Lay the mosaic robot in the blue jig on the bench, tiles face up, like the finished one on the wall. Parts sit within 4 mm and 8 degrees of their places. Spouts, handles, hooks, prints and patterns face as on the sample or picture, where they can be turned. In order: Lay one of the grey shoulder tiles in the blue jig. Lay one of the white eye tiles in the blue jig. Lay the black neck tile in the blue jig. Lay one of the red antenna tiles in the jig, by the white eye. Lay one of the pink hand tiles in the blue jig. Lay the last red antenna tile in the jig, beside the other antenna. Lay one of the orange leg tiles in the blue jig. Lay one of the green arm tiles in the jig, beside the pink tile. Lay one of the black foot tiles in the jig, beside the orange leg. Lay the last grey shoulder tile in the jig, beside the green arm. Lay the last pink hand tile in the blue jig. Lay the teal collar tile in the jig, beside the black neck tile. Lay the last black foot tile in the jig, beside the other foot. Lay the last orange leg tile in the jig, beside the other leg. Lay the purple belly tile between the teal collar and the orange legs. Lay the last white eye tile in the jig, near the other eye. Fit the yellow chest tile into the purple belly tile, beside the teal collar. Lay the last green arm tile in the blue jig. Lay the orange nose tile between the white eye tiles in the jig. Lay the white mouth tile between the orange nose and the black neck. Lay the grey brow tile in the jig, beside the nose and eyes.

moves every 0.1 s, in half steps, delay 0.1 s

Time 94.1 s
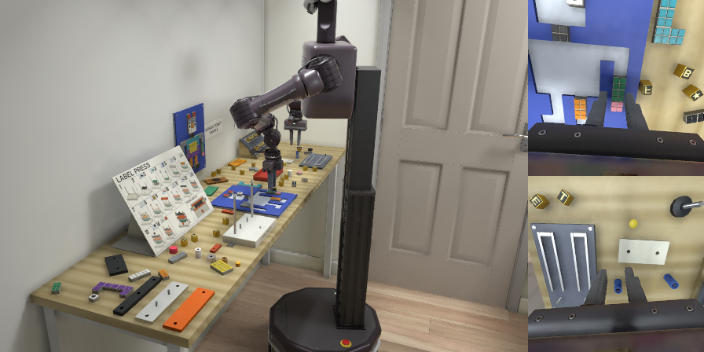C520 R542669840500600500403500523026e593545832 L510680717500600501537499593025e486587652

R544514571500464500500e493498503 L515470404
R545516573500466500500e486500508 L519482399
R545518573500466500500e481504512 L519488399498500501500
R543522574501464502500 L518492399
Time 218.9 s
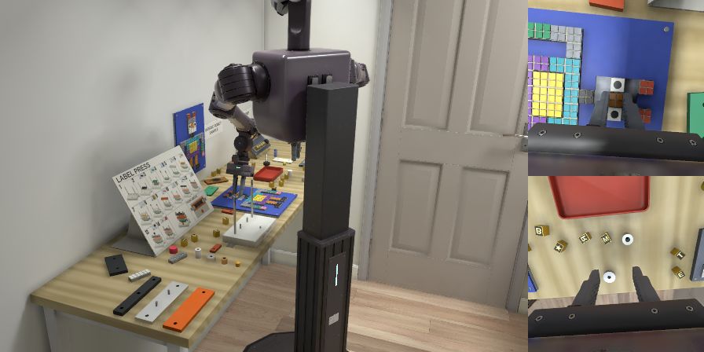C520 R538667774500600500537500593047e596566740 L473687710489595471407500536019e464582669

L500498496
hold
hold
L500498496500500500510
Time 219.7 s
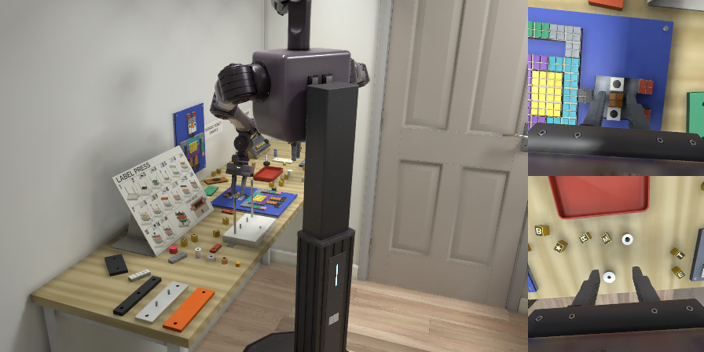C520 R538667774500600500537500593047e596565740 L473687710489595471407500536025e465583669

L500468493
L495452487502504499500e454464502
L484456465502512499500e433458493
L477464446502518499500
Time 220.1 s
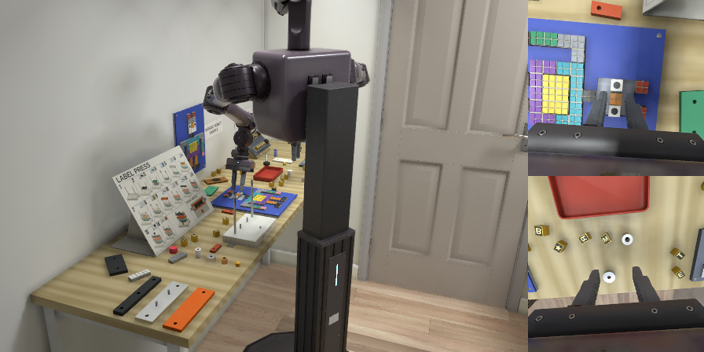C520 R538667774500600500537500593047e596565740 L472680708488595472408500539025e459578669

L472468433503524498540
L465472418505530497540e416454464
L461476407505534497540e426432465
L458480399502536496540e429436456
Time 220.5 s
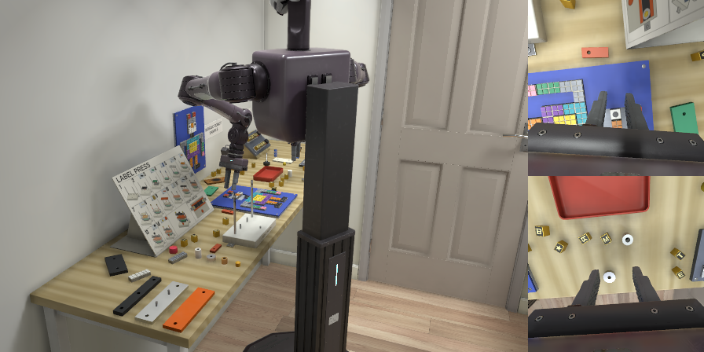C520 R538667774500600500537500593047e596565740 L465674693484596478418499557025e439569662

L460484398501538495540
L460490398501538495528e434482432
L459496401502536496500
L459500401504536495500
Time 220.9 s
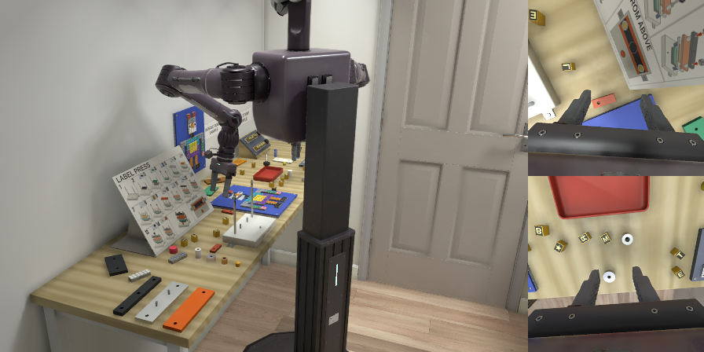C520 R538666774500600500537500593047e596566740 L456671671482597485437500578071e423559650

L459502401503536493500e442498399
L460502403501536495500e443520373
L461504400501536495500e453530347
L459504401502538496500e467526324
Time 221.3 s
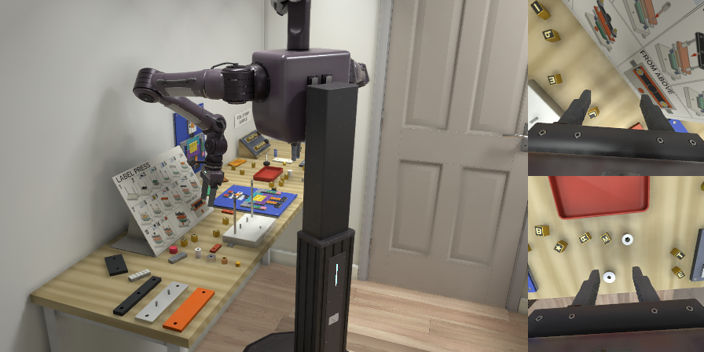C520 R538667774500600500537500593047e596566740 L447671650483598492461500592071e410559627

L458504399502538496500e490508315
L458504399501536495500e513486315
L459504401501536495500e540478318
L462502406501536495500e568482322
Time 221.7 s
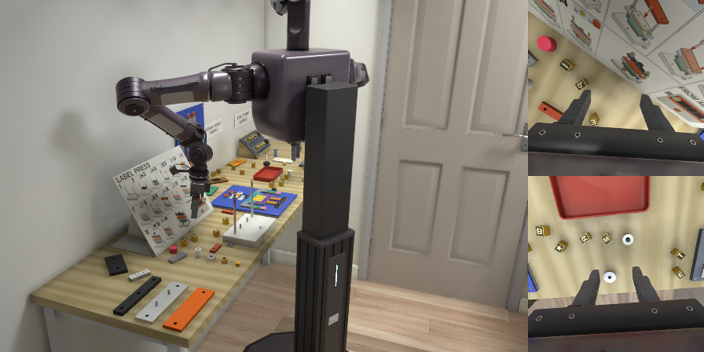C520 R538666774500600500537500593047e596565740 L438673628485599498488500599071e408561586

L466502408500536493500e588488336
Re493496504 L465504402499538494500e594474372
L460504398498538497500e585462408
Re497508499 L455502394498540497500e579454429
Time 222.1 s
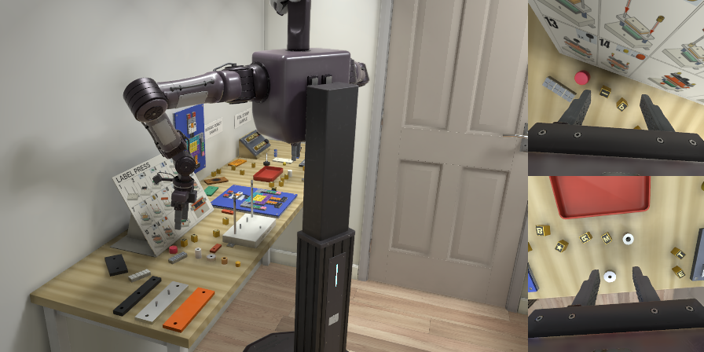C520 R538666774500600500537500593047e596565740 L430674608490600501515500599071e425557551

L457502400500538496500e567462448
L461504400497538495500
L464502400497538495500
L462504401498538497500
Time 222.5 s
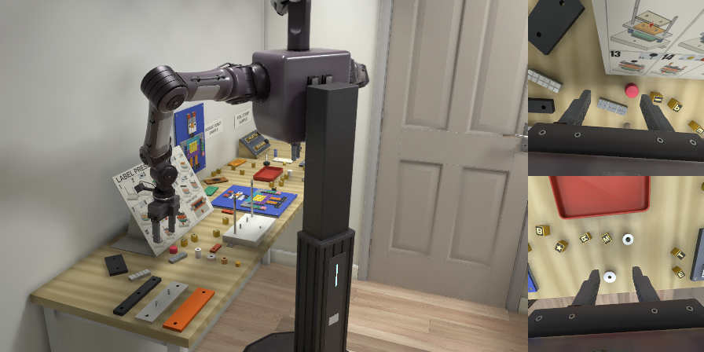C520 R538666774500600500537500593047e596566740 L421674585495600502543500590071e440548539

L462508401498536497500e516484492
L463516403497536495500e502494499
L467524413497534495500
L473530428496528498500
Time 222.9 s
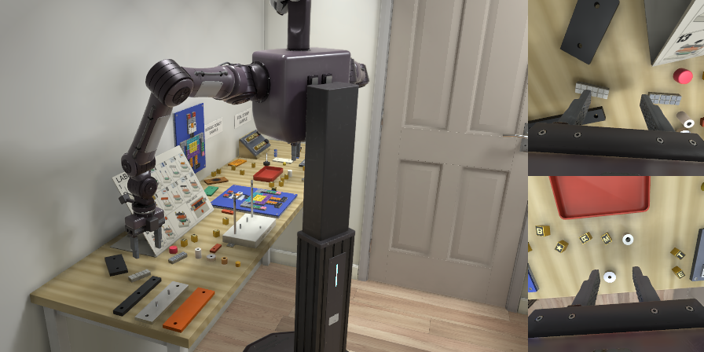C520 R538666774500600500537500593047e596566740 L412677564499600501566500575071e444544537

L481526449497518499500
L493512476
hold
hold
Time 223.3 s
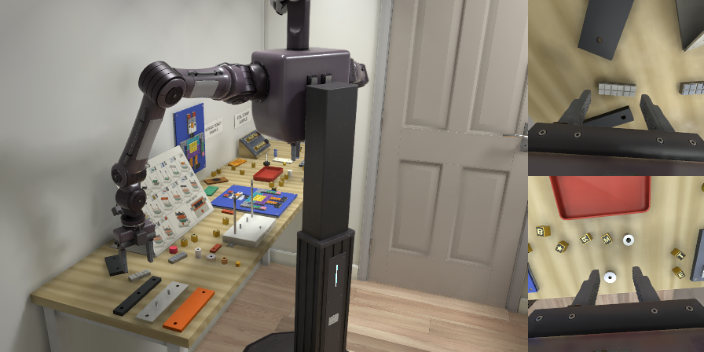C520 R538666774500600500537500593047e596566740 L408682555500600500574500567071e440545539

hold
L502498499
L502500499500502500500
L504500502
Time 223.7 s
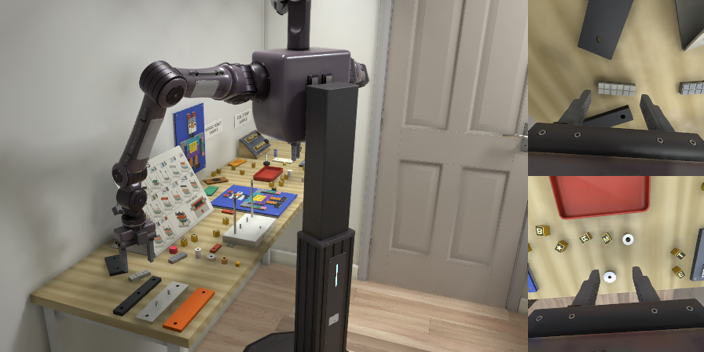C520 R538666774500600500537500593047e596566740 L408681555500600500574500567071e440545539

hold
hold
L502514499
L502528499
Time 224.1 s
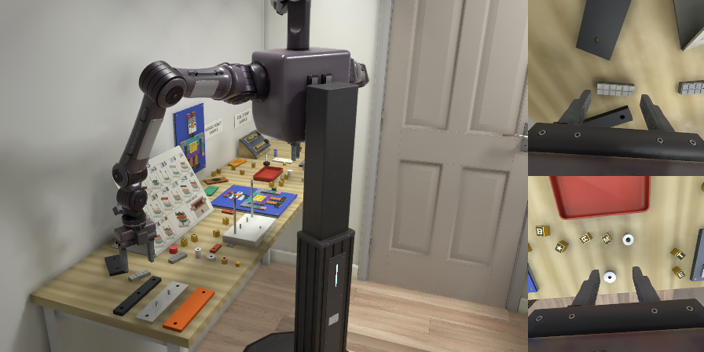C520 R538666774500600500537500593047e596566740 L409682555500600500574500567071e440545539

L502528499
L502524499
L502520499
L503514501
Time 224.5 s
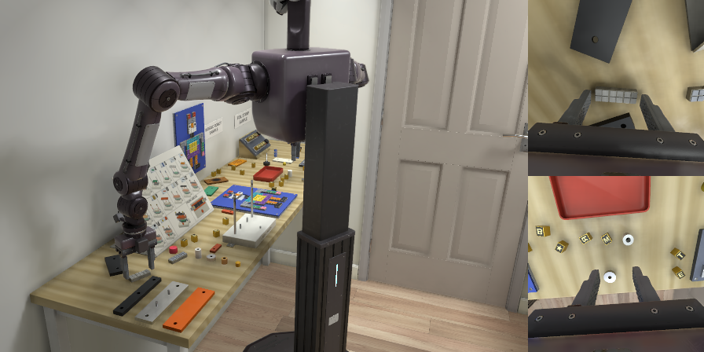C520 R538666774500600500537500593047e596566740 L409688555500600500574500567071e435548542

L503506498
hold
hold
L502500499500498500483e492500507
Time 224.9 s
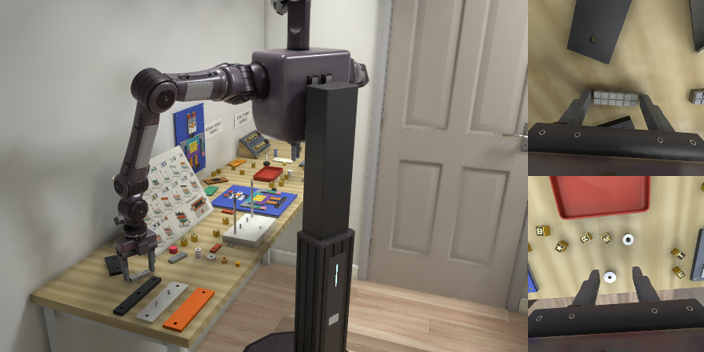C520 R538666774500600500537500593047e596566740 L409690555500600500574500567071e433549544

Le492498507
hold
L503498501
hold
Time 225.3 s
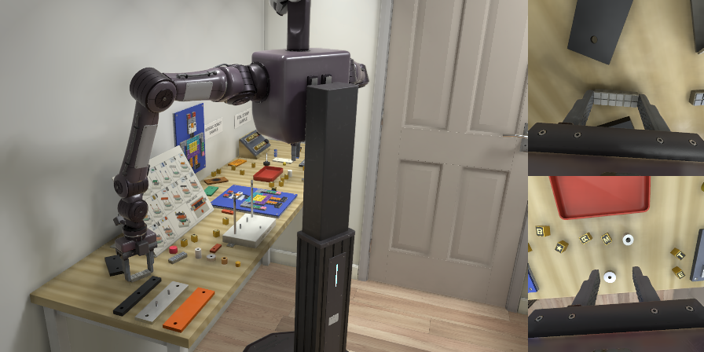C520 R538666774500600500537500593047e596566740 L409690556500600500574500568063e432549545

hold
hold
hold
L500468500
L503438505
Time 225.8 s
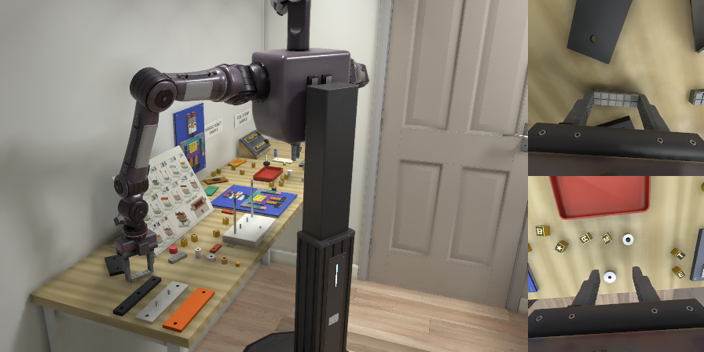C520 R538666774500600500537500593047e596566740 L409689556500600500574500568062e432549544

L518430526500498500500
L531438556500496500500
L538456580500494500500
L542476594500492500500
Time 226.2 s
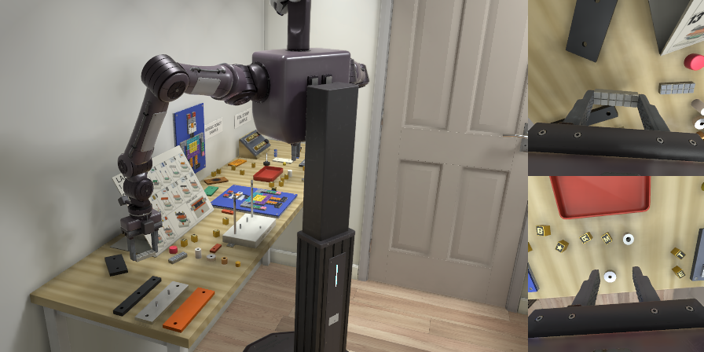C520 R538666774500600500537500593047e596566740 L413675564500600500572500569062e441541539

L544490597500492500500
L546496596500492500500
L546498596500490500500e465534519
L547498598502490499500
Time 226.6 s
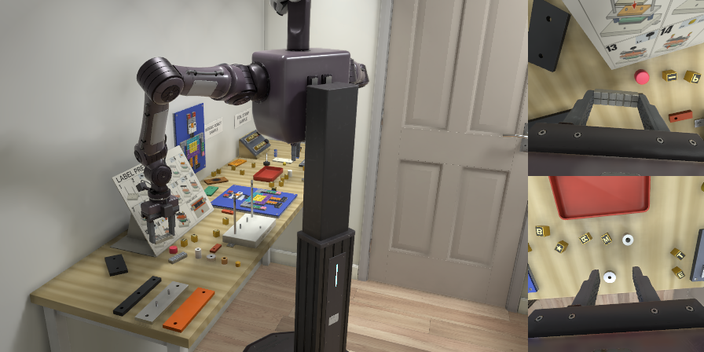C520 R538666774500600500537500593047e596566740 L423673586500600499568501574062e438543541

L547498598502492499500
L547500598500492500500
L547500598500492500500
L547500598500492500500
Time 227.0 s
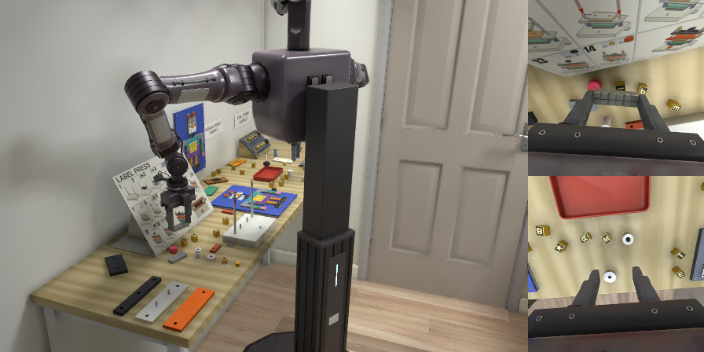C520 R538666774500600500537500593047e596566740 L432673608500600500562500578062e427552549

L547498595500492500500
L546498596500492500500
L546498596500490500500e451548618
L546500596500490500500
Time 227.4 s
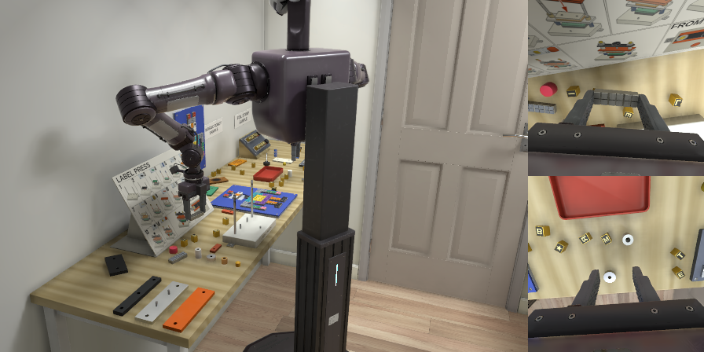C520 R538666774500600500537500593047e596566740 L443673630500600500558500582062e414564569

L546500596500492500500
L547498598500492500500
L547498598500490500500
L547498595500490500500
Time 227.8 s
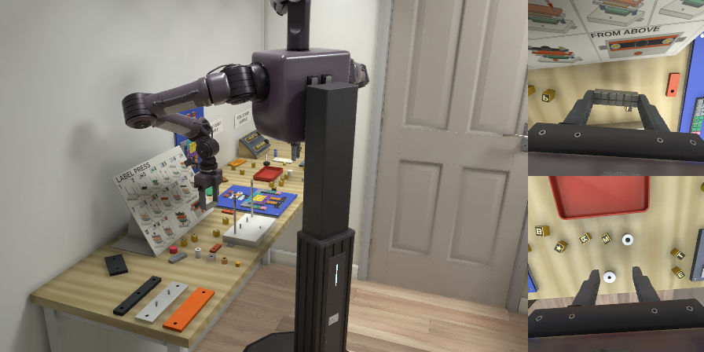C520 R538666774500600500537500593047e596566740 L452673652500600499552501585062e408573596

L547498595502492499500
L546498596503492501500e530518608
L545500594501492502500e534502612
L545500594500492500500e541490611
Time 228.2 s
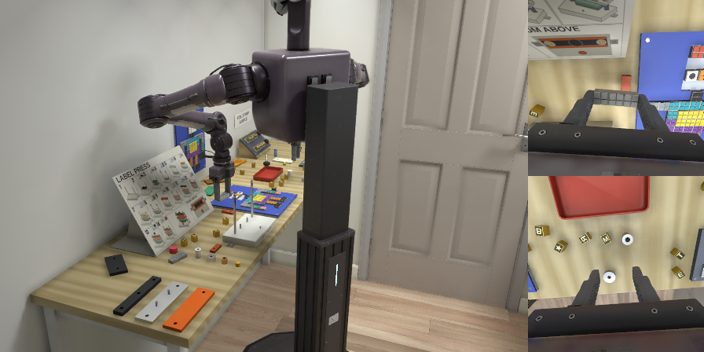C520 R538666774500600500537500593047e596566740 L463673673500600500546500589062e413579621

L544500593502492499500
L541502588502492499500e550496584
L536508576500492500500e551490577
L531512568503494501500e552498564
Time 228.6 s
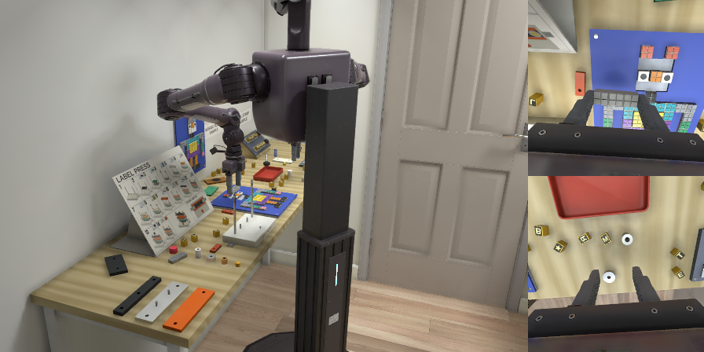C520 R538667774500600500537500593047e597566740 L472674694500600499540501591062e423578643

L527518556502496499500e547506547
L522522545502496499500e546516538
L517528532e537516527
L510530520e530516519
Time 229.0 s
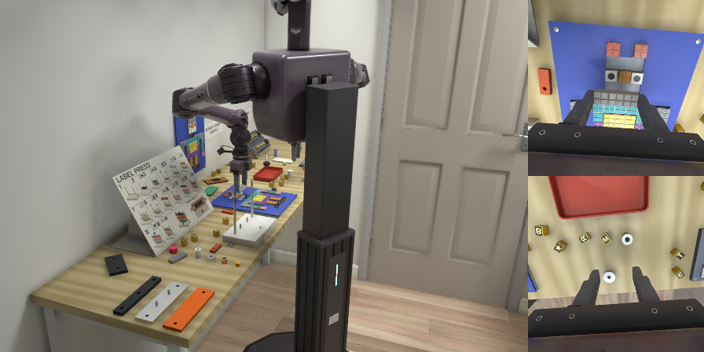C520 R538667774500600500537500593047e597566740 L478679706500600500537500593062e433579654

L502524508500498500500
L502520499
L501510497
hold
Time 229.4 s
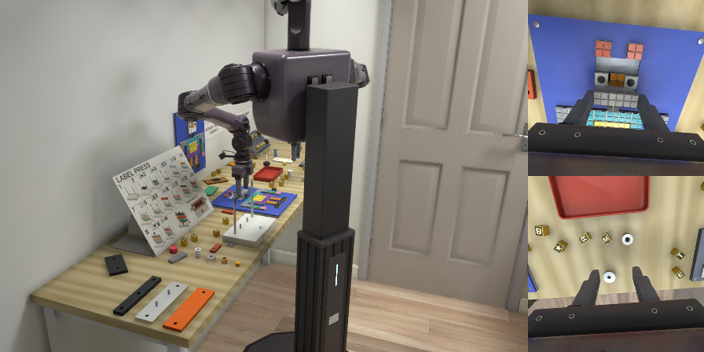C520 R538667774500600500537500593047e597566740 L479684709500600499536501593062e437582656

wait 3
L498498497
L497498495
hold
hold
